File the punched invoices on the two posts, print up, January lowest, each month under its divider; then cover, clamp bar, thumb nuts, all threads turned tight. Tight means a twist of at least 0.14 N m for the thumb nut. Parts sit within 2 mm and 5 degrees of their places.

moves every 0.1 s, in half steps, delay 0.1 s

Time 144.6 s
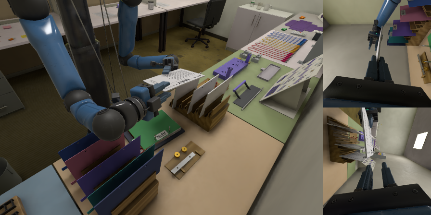C543 R509583363561509579479406527026e426611372 L508601409483480403513597478008e449630500

R498514499496508511500 L437520460528500517500
R498524499494512519500 L436534449523498513500
R497532501494514525500 L438554449516498509500
R497534503493516529500 L449572461507500504500
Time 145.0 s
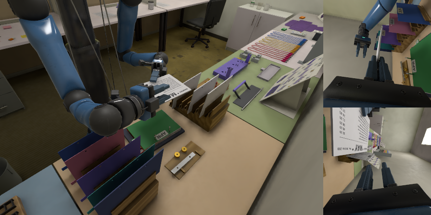C543 R509587363565519574492405531026e425612374 L494608401486498401501600498008e444628509

R497534503491516529500 L462588475
R497536503491518529500 L475598492
R495536503492518531500 L486598504502500501500
R493536502492516531500 L492582506
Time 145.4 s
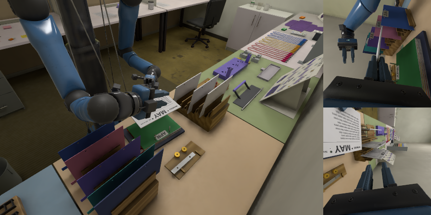C543 R508595364567538563517408536026e423615377 L487627396486499401499600499008e445626517

R494536500491516529500 L494562505
R494534500491516529500 L497534503
R493530502492514527500 L497512501
R495520503495510517500
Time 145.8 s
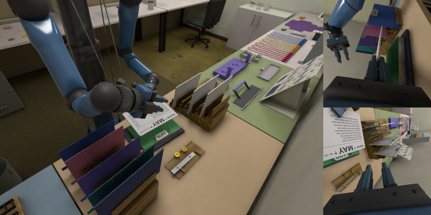C543 R507603364564556552542417538026e424616380 L486639397486500401499600500008e445626517

R497510501497506510500
R500504500 L500498500
hold
hold
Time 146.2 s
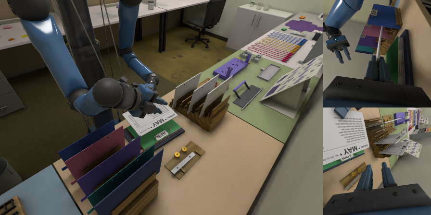C543 R506605364562562548549421538026e424617381 L485639397486500401499600500008e445626517

L506500494
L511502485
L518504476499500497500
L521504473
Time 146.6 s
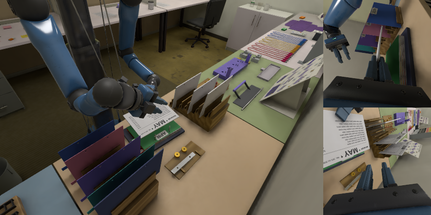C543 R506605364562562548548421538026e424617381 L487639395486500401500600500008e446627516

L517504480
L507506492
L501510498500500500500
L499518502
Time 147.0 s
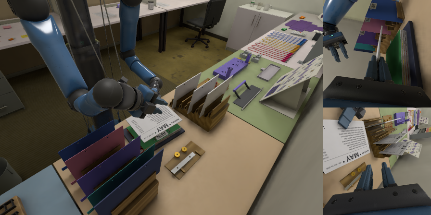C543 R506605364562562549548421538026e424617381 L490641391486500401500600500008e449628512

L499522502503500503500
L500522500508500507500
L501520498510500507500
L501516498510500507500
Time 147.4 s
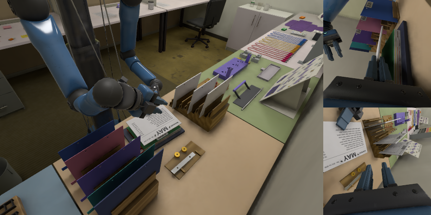C543 R506605364562562549548421538026e424617381 L490646391485504401497600504008e450628511

L500508500508500507500
L500502500505500504510
hold
hold
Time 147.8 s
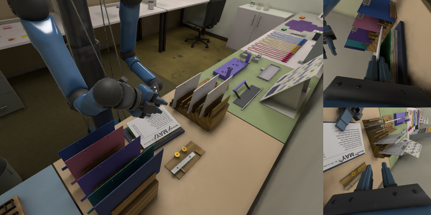C543 R506605364562562549548421538026e424617381 L490648391485509401493599510008e450628511

hold
hold
hold
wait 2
R492498500501502498506 L501498517500502500500
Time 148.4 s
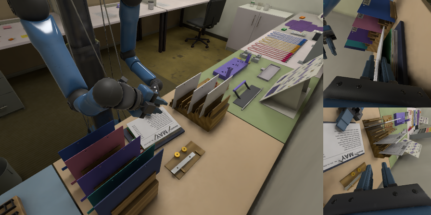C543 R506605364562562549548421538026e424617381 L490648391485508401493599509018e450628511

R480496498504504495500 L504496535
R456494495505508489500 L507496550500502500500
R433490494507512483500 L508492555
R417488491508514480500 L503482537499504497500
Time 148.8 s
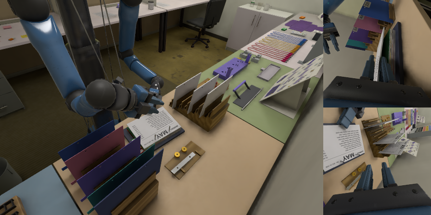C543 R501604364566558548546418535028e420619382 L491647398484508402493599510018e446627512

R411488489511514478500 L497466510496504492500
R414488488511516478500 L488440490494508486503
R416488487511516478500 L481418480490512478503
R420490488511514478500 L472410468489514474503
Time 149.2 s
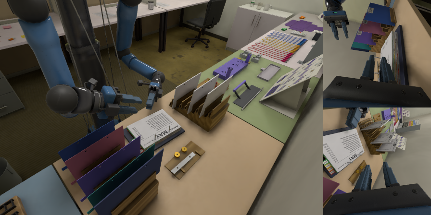C543 R482602361580543543536410523032e404626390 L491639402481507402499600507018e443627512

R422490488508512480500 L464410460489514474500
R424488489508512481500 L461410457487512473500
R424490489510514482500 L461410457487512473500
R422490488510514480500 L463412457489514476500
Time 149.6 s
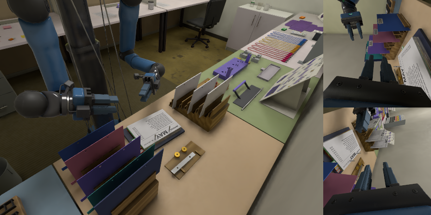C543 R465599358589527536523404514032e394630399 L483619393472504404520598498021e450628511

R420488488508514480500 L465416451489514476500
R418488487508514480500 L473430439487514473500
R421490486510512480500 L483450426488514471500
R435492488509510484500 L493474416489514469500
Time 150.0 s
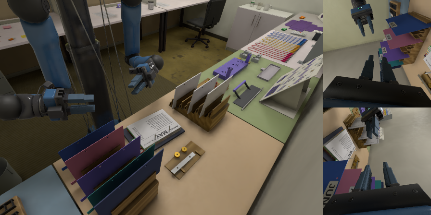C543 R447596356596510526509401505032e389631409 L476601382463502407539591487021e460631500

R457496491505508489500 L496490411487516469500
R478498495502504494500 L502500413486516471500
L508502421488514471500
L521502433489514469500
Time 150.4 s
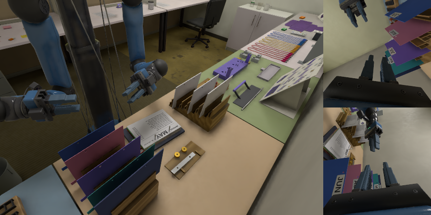C543 R436595354598501520500400500032e388632412 L475598363452503412556578473021e471630479

L532502445489514469500
L541502454488514471500
L545502457488514471500
L545502457489514469500
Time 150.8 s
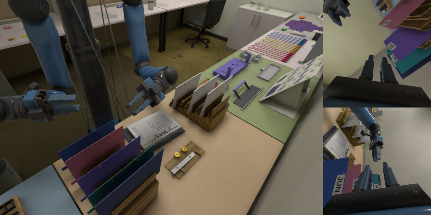C543 R436595354598500521500400500032e388632412 L481598349444507417568561459021e480626463

L545502457487514469500
L545502457487514469500
L545504457489514469500
L545510457489514469500
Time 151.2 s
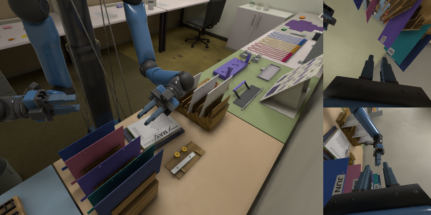C543 R436595354598500521500400500032e388632412 L491599340437513423575539446021e490617450

L545516457488514471500
L542520461488514471500
L538522464490512472500
L527518475492508479500
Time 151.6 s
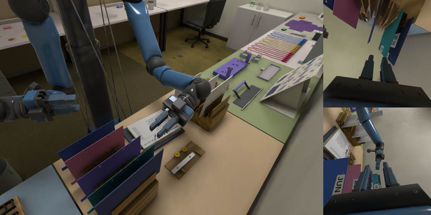C543 R436595354598500521500400500032e388632412 L501602331433521429574516435021e499606438

L514510488495504488500
L506504495500502494500
hold
L497498501500500500500
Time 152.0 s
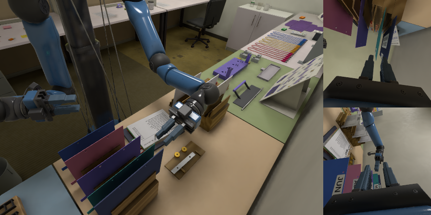C543 R436595354598500521500400500032e388632412 L505605327432526432572506431021e502600434

hold
L498500499
L492504493
L482506484
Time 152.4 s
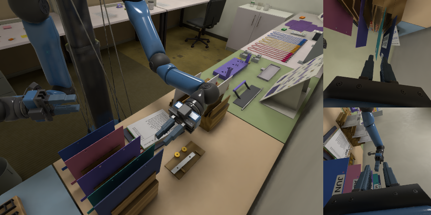C543 R436595354598500521500400500032e388632412 L505605327432526432572506431021e502600434

L466510468
L455516457
L461514463
L476510478
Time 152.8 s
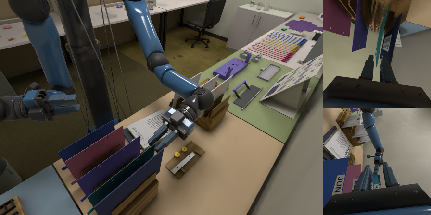C543 R436595354598500521500400500032e388632412 L498607320432526432572506430021e499598430

L490504491
hold
hold
L500498500500500500479
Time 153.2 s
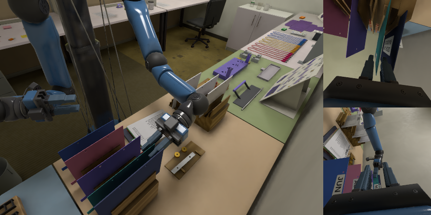C543 R436595354598500521500400500032e388632412 L495609317432526432572506431021e498596428

hold
hold
hold
hold
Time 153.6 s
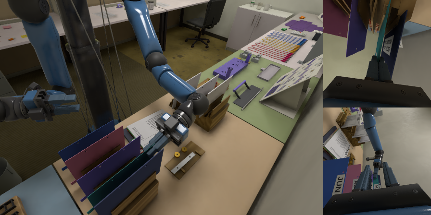C543 R436595354598500521500400500032e388632412 L495609317432526432572506431005e498596428

hold
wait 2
L501490503
L503476503
L509446505
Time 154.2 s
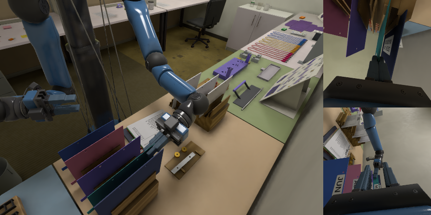C543 R436595354598500521500400500032e388632412 L495608317432526432572506431004e498596428

L512418508
L516402509
L516400509
L515402511499500502500
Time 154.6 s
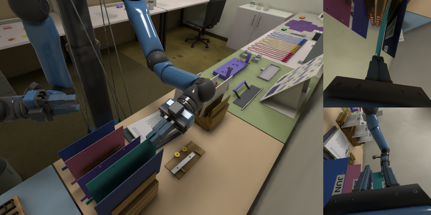C543 R436595354598500521500400500032e388632412 L498592319432526432572506431004e500594427

L514416515503500505500
L512444529511500512500
L508470542517498520500
L507488552519496525500
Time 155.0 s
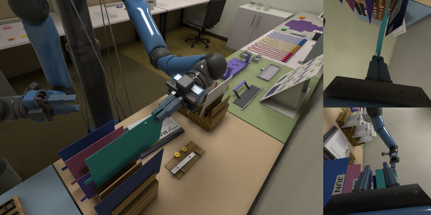C543 R436595354598500521500400500032e388632412 L501575323431526432572512431004e504590426

L506496561523496528500
L506498563522498530500
L504500562522498530500
L506506561525496529500
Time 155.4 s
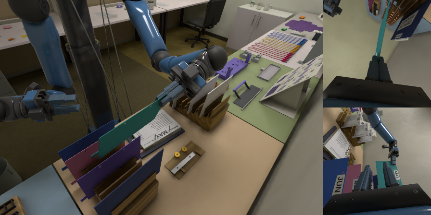C543 R436595354598500521500400500032e388632412 L502573335428522434569537438004e505597433

R502500501501500498500 L506510561525498529500
R517502507496500492500 L506516563523498528500
R538504514492500487500 L506522563523498528500
R562506523485502481500 L506526563523496528500
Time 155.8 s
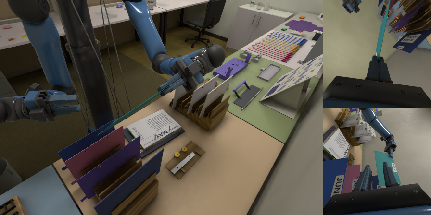C543 R438596354598498521498400501032e388632413 L504575349426518436560562449004e505605441

R578510531481502475500 L506526561525496529500
R580510531481502473500 L506524554525498529500
R571510528482502476500 L505524545523498528500
R547508519488502484500 L502524528523496528500
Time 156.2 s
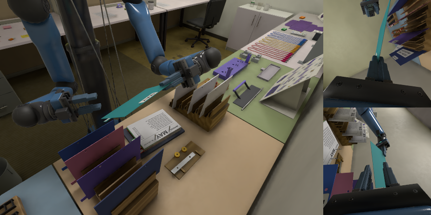C543 R454597360596484521481403514032e388631423 L505581362424514436545582464004e503612451

R525504508495502490500 L501522511521496525500
L499514502516498517500
R502500501498500499500 L500508500509500511500
L500504500
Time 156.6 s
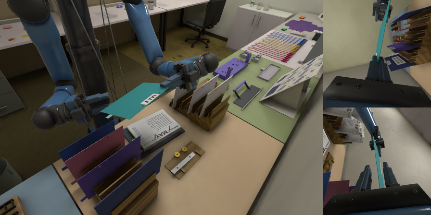C543 R461599363595476521472406519032e386631426 L505585366424509436530593478004e501616455

hold
hold
hold
R510496503
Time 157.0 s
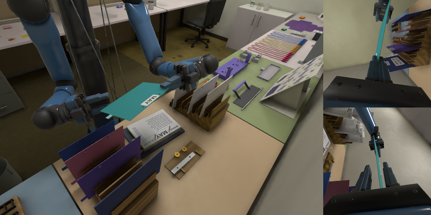C543 R461599363595477522472406520032e386631426 L506586366423509436528594479004e501616455

R525492506
R549486511501500498500
R567484514
R557486513
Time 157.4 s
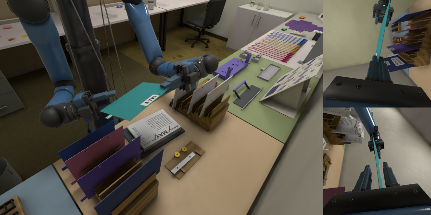C543 R469597365595476522472406520032e386631424 L505586366423509436528594479004e501616455

R533492508
R514496502
hold
hold
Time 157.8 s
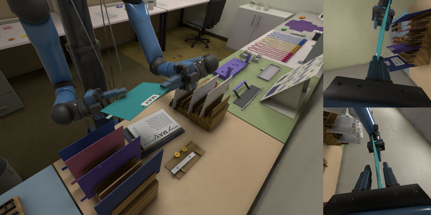C543 R476595366595476522472406520032e385631422 L505586366423509436528594479004e501616455

R500500500500500500468
hold
hold
hold
hold
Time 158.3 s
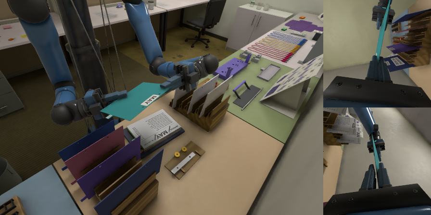C543 R476595366595476522472406520006e385631422 L506586366423509436528594479004e501616455

hold
L500498500500500500521
hold
hold
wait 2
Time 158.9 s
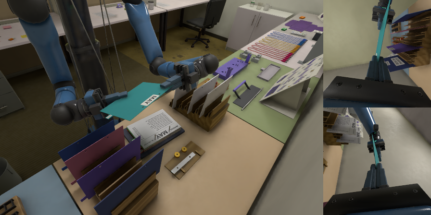C543 R476595366595476522472406520004e386631422 L506586366423509436528594479012e501616455

hold
L501500503
L512496508
L528492517
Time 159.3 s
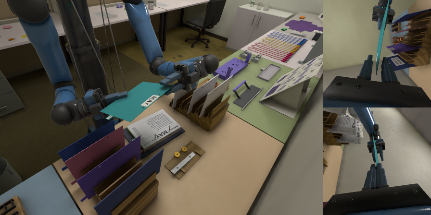C543 R475595366595476522472406520004e385631422 L506586366423509436528594479025e501616455

R499500502 L551486526
R496502505502500501500 L561484532
R485508514505504504500 L543488524
R475516526508508509500 L518496510
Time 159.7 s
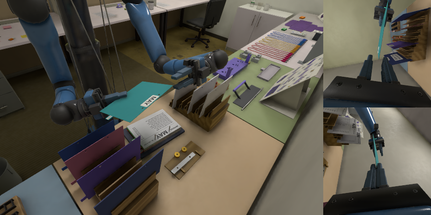C543 R475596367595476521472406519004e385631423 L517583372423509436528594479025e506613456

R477522539512514514500
R489524549517518520500 L497498501503498499500
R518520558519520520500 L496506501507496498500
R544516562517520520500 L496514499511492497500
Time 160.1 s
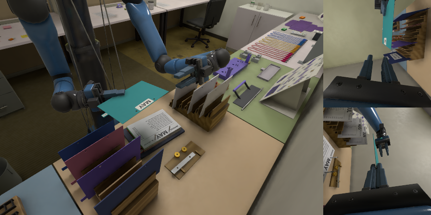C543 R472601376599487508486402511004e377628437 L517583372424510436528594481025e508613456

R554528561515518519500 L497520497518490497500
R553546558514514517500 L495526496523488494500
R545562556509510511500 L491530495525486493500
R538576552505506506500 L491532495525484493500
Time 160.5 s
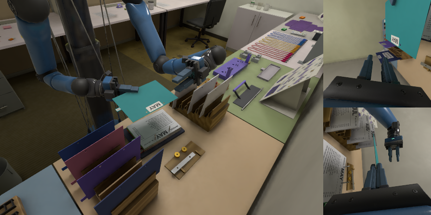C543 R483608389600500494500400501004e360625437 L517588372430522432532595497025e506614457

R525588541 L490532497527484494500
R509594526 L492534500530484492500
R498592514 L492536500530484492500
R494582506 L492536498530484492500
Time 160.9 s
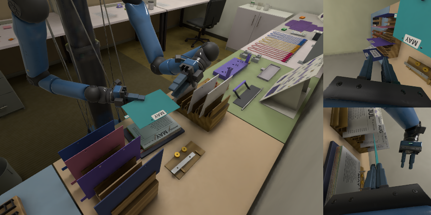C543 R487628397600502493502400500004e354624429 L515596371440540431536591522025e502616458

R494558505 L492536500530484492500
R497530503 L492534500528484492500
R499510502 L494526500523486494500
R500500500500500500500 L496514501514492496500
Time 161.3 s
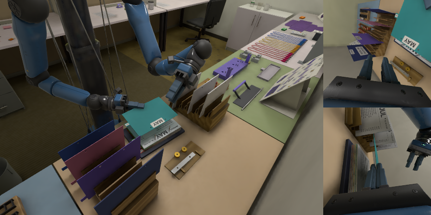C543 R486639398600502493502400500004e353624428 L513603371451558434536582545025e498617456

L497508501507496498500
L500502500
hold
hold
hold
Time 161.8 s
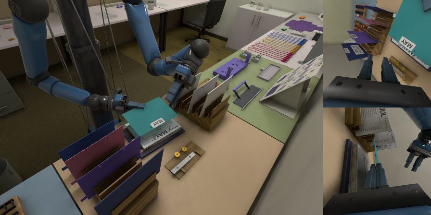C543 R486639398600502493502400499004e353624429 L513605371454561436536579550025e497618456

R504502495
R510504486
R520506477
R523508472499500502500
R519506481
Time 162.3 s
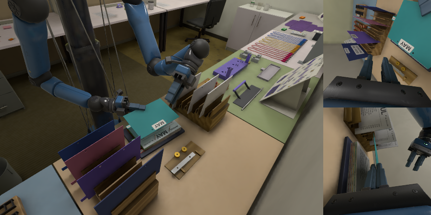C543 R489639395600502493502400500004e357625429 L513605371454561436536579550025e497617456

R507506492
R501510498
R500516500
R500520500503500503500
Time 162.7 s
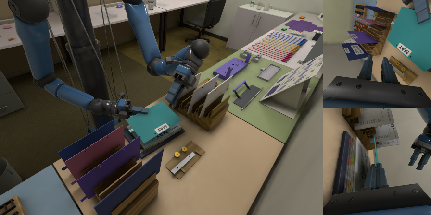C543 R491641392600503493503400500004e360626429 L513605371454561436536579550025e497617456

R500520500506500506500
R500518500510500507500
R501514498512500508500
R501508498508500507500
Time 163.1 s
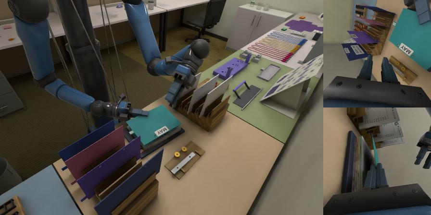C543 R491646392600507493506400495004e361627428 L513605371454561436536579550025e497617456

R500502500505500504513
R500500500
hold
hold
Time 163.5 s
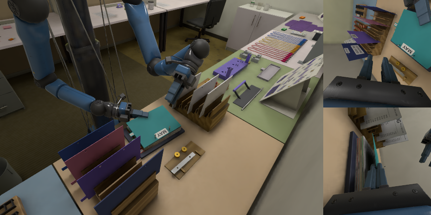C543 R491647392599510493510401490004e362627428 L513605371454561436536579550025e497617456

hold
hold
hold
hold
R482498503 L501498509497498501506
